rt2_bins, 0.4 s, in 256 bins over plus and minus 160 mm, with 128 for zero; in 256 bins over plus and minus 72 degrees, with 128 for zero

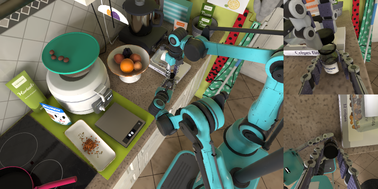R 496 -252 1014, 0 0 -100, -38 -93 0, 34. L 496 -251 937, 21 -90 -37, -97 -22 0, 40. Camera 225 377 1848, 33 -43 -84, -81 -59 -2

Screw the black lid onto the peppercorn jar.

0 128 128 124 128 128 128 200 128 128 128 128 128 128 187
